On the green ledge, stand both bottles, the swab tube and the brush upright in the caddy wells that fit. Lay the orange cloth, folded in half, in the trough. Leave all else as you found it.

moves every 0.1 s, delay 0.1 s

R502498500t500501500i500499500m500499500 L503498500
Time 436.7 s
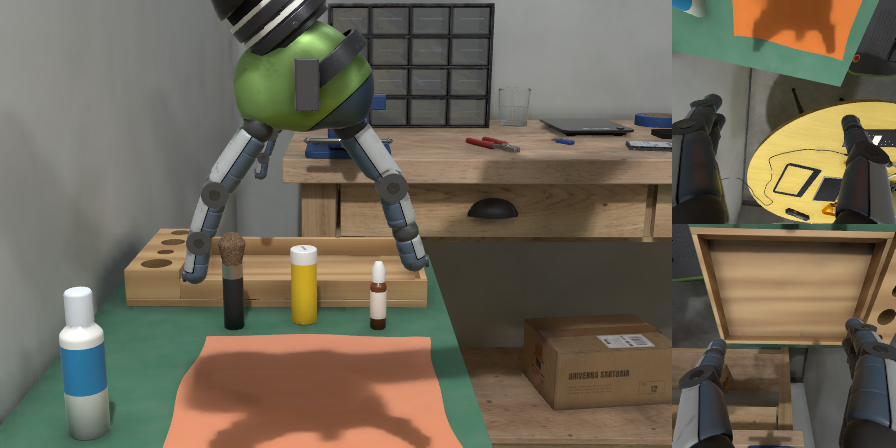C515 R488551518500600500400500491126t500425646i512574647m488574647e553466509 L490542382500600500600500510126t500575645i512426647m488426647e554455386

R499498495499496502500t500509500i500491500m500491500 L501499495499496502500
R494498487498491504500t500512500i500488500m500488500 L498500488498491504500
R490497477497484507500t500511499i500489499m500489499 L496501479497483507500
R486496468496479509500t500510499i500490499m500490499 L495500472496478509500
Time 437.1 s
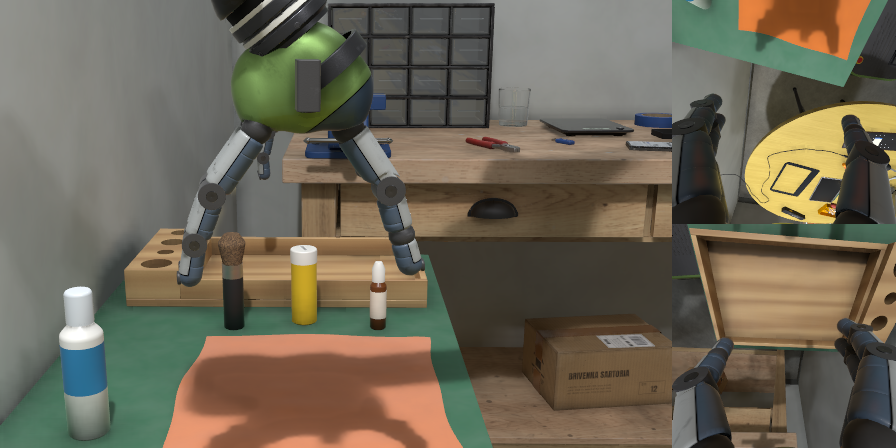C515 R487551516498600498401497484111t500435646i512563647m488563647e553467508 L489542380498600498599503516126t500575645i512426647m488426647e554456386

R485494461495474511500t500511500i500489500m500489500 L496499465495472510500
R485492455494470512500t500512500i500488500m500488500 L498497460495468511500
R488489450494465513500t500512500i500488500m500488500 L502495457496464511500
R490486447495462513500t500512500i500488500m500488500 L506492455497461511500
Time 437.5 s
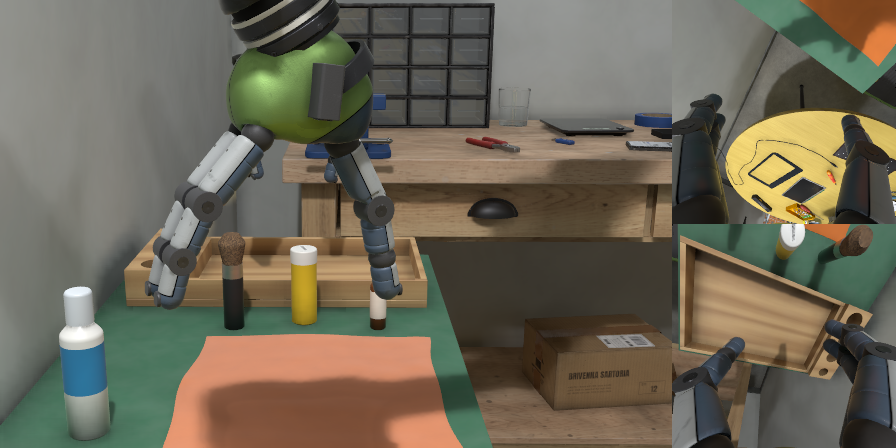C515 R481549502487599490412484455084t500449645i512550647m488550647e557470502 L487542368488599490587515547126t500575645i512426647m488426647e561463381

R495483444497459513500t500512500i500488500m500488500 L513489455498458511500
R499480442498457513500t500512500i500488500m500488500 L519485456499456511500
R505478442500455512500t500512500i500488500m500488500 L526482459501455510500
R510476444501454512500t500501500i500499500m500499500 L531479462504455509500
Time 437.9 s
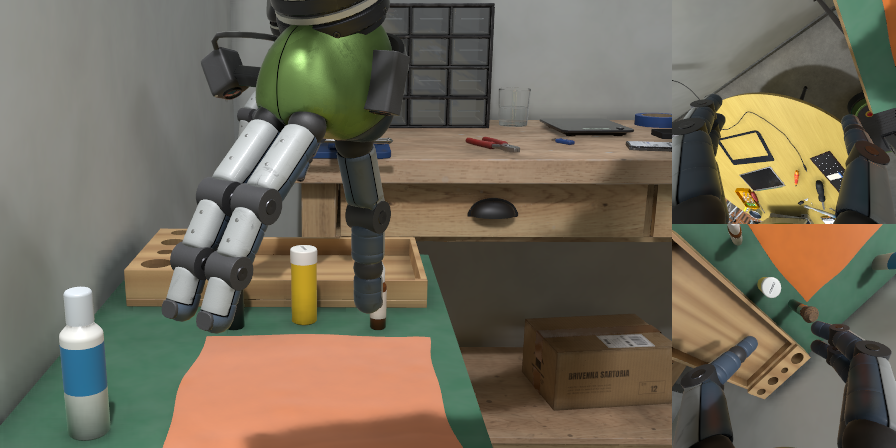C515 R479543483480595477447470420055t500463646i512536647m488536647e565476495 L491538352483597480551526582126t500575645i512426647m488426647e572472375

R515474447503454511500t500507499i500494499m500494499 L537476468506455508500
R520473451505455511500t500504500i500496500m500496500 L541474474508456508500
R523472456507456511500t500505500 L544472481509458507500
R525472461508458511500t500503500i500498500m500498500 L545470487511461507500
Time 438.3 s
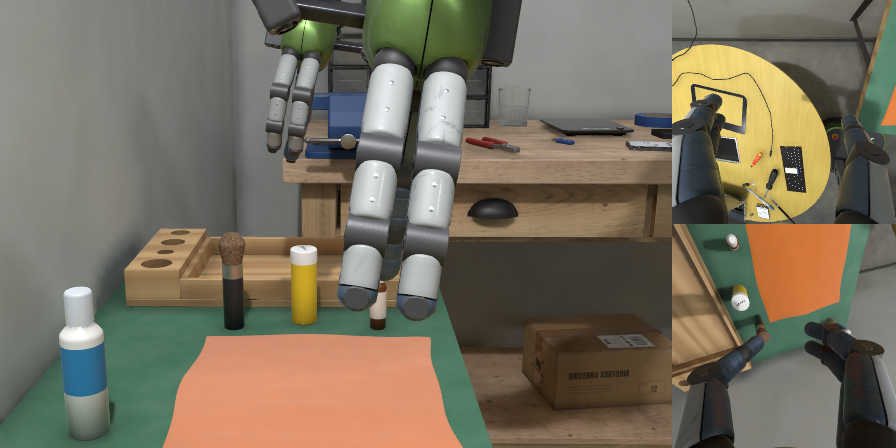C515 R484534464482594471501471404043t500470645i512530646m488530646e575482489 L503530341485596479499521598126t500575645i512426647m488426647e588481373

R526472467509461510500t500511497i500491498m500491498 L545469494512464506500
R526472472510464510500t500501500i500499500m500499500 L543469499513467506500
R525473478511468509500t500505499i500495499m500495499 L541470504513471505500
R524474482511471509500t500495501i500502501m500502501 L537472507512475504500
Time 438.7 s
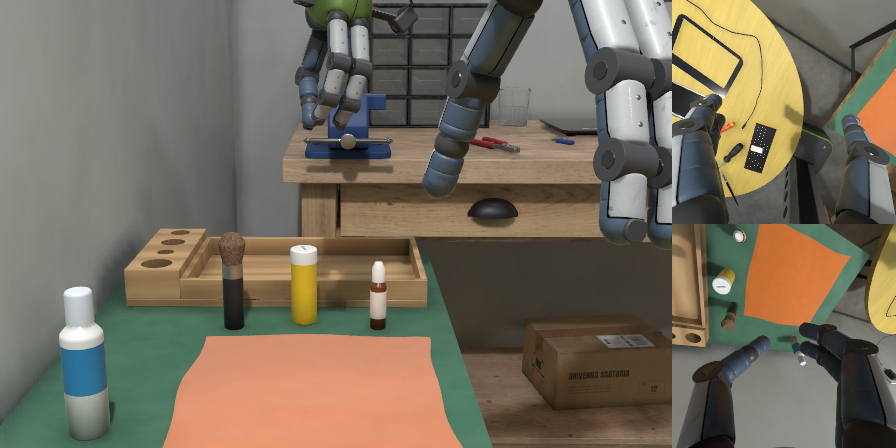C515 R492525452484595474547484413033t500475644i512525646m488525646e586486487 L518519339485598486457506590126t500575645i512426647m488426647e602488375

R521477487510476508500i500502501m500502501 L532474509511479504500
R518481490508480507500t500496501 L527478510510483503500
R512486494506486504500 L519484508507489502500
L511491505504494501500
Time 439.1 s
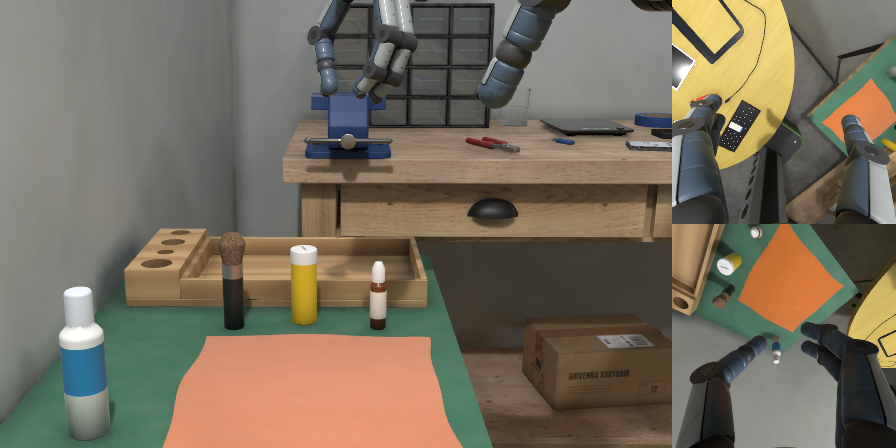C515 R499517448481596481571500429038t500472645i512527647m488527647e593488487 L529511341482598495436492576126t500575645i512426647m488426647e612491379

R503497500
hold
hold
hold
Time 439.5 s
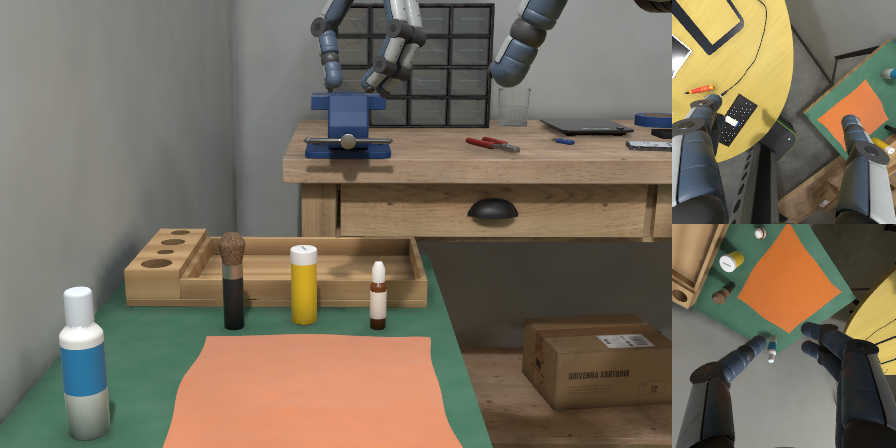C515 R500516447482597482574501432038t500472645i512527647m488527647e594489487 L530509342482598497433490574126t500575645i512426647m488426647e614491380

hold
hold
R502499501 L502498502
R502499501 L502498502
hold
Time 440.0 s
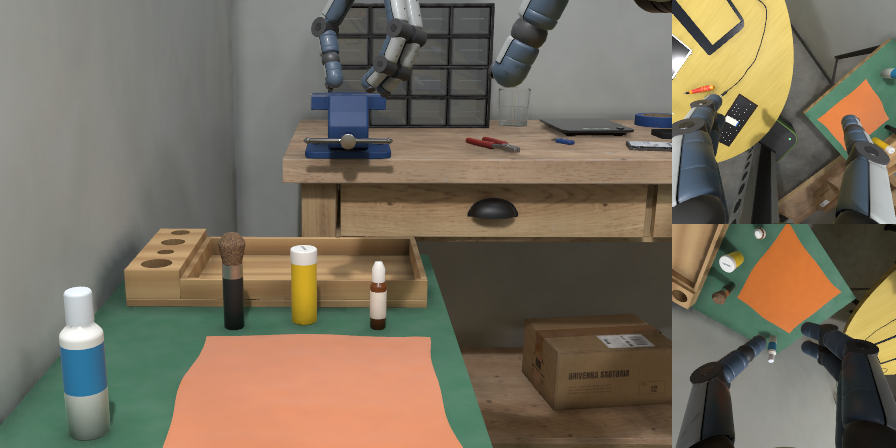C515 R500516447482597482574501432038t500472645i512527647m488527647e594489488 L530509342482598497433490574126t500575645i512426647m488426647e614491380

hold
B501500499
B507501494
R501499502 B518503484
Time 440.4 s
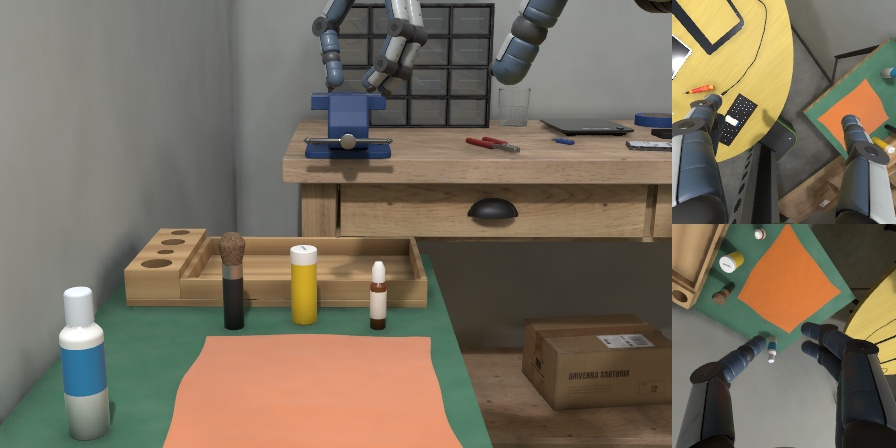C515 R500516447481597482573501432038t500472645i512527647m488527647e594489488 L530509343482598497434490574126t500575645i512426647m488426647e614491380

B530505474
B540507466
B547507461
R496502500 L496502500 B550507458
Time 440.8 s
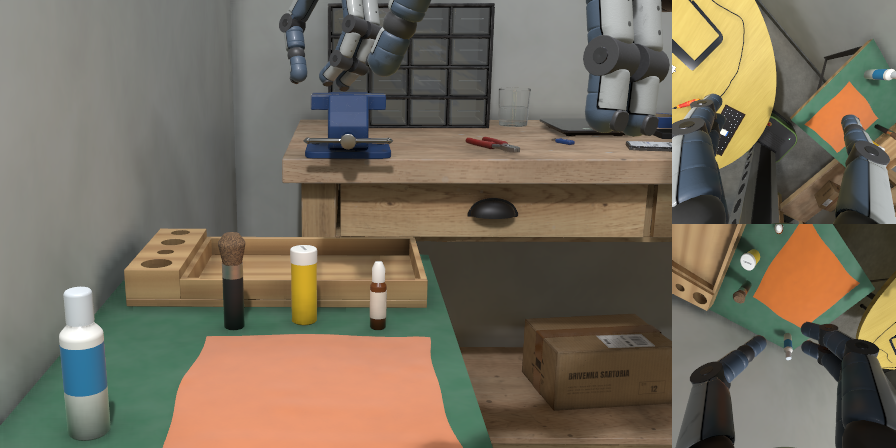C515 R488515456480596483567501426038t500472645i512527647m488527647e586489488 L509509349481598498440490579126t500575645i512426647m488426647e598491379

B548507459
B543507462
B536505469
B526504478
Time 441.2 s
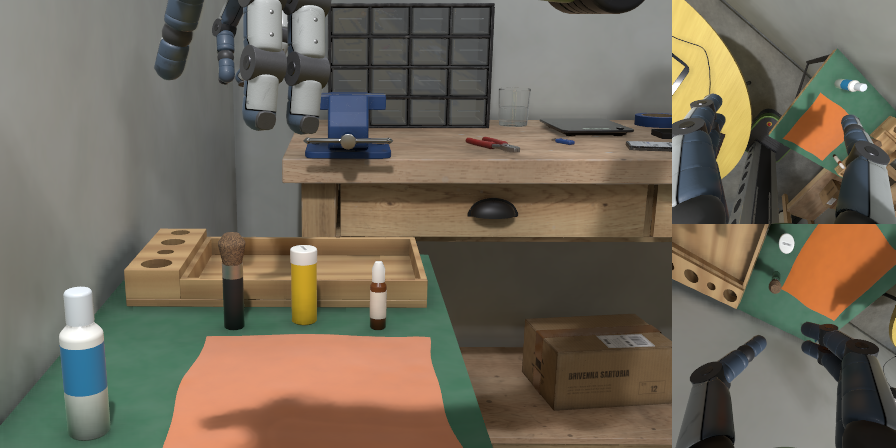C515 R468516470479597486558501419038t500472645i512527647m488527647e571489490 L477510361482598501450490586126t500575645i512426647m488426647e570491381

R505498500500500501500 B513502488
hold
R504498500
hold
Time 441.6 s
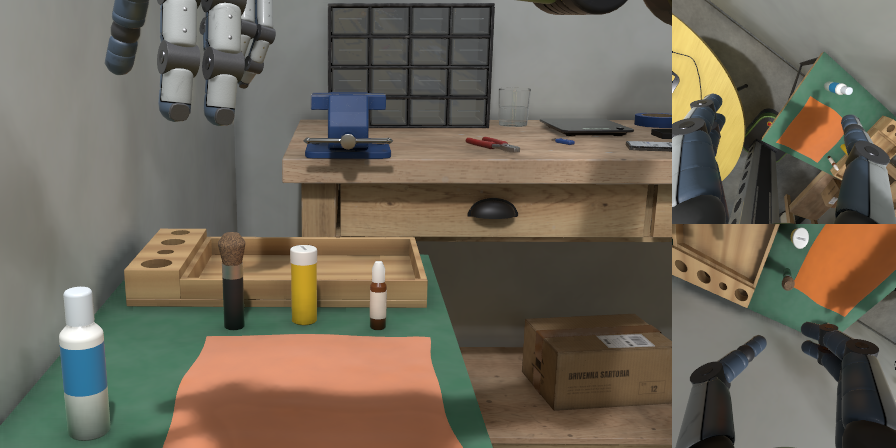C515 R465516474478596486556501417038t500472645i512527647m488527647e567489492 L470509365482598501452490587126t500575645i512426647m488426647e561491383

hold
hold
hold
hold
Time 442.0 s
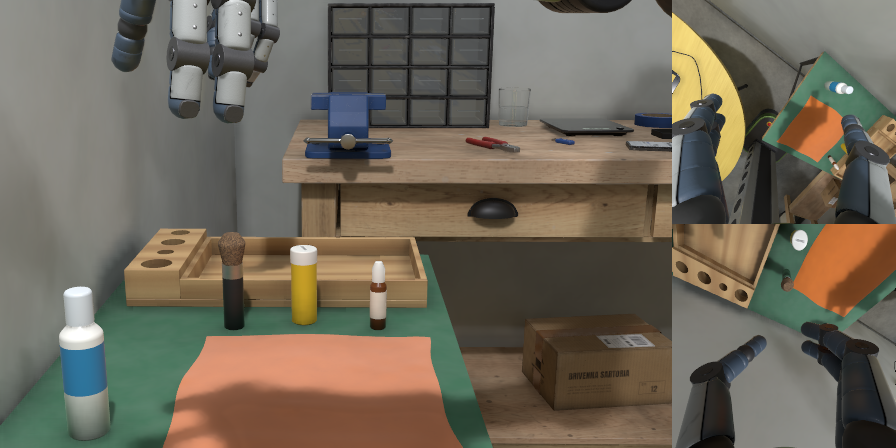C515 R465516474477596486556501417038t500472645i512527647m488527647e567489492 L470509365482598501452490587126t500575645i512426647m488426647e561491382

hold
hold
hold
hold
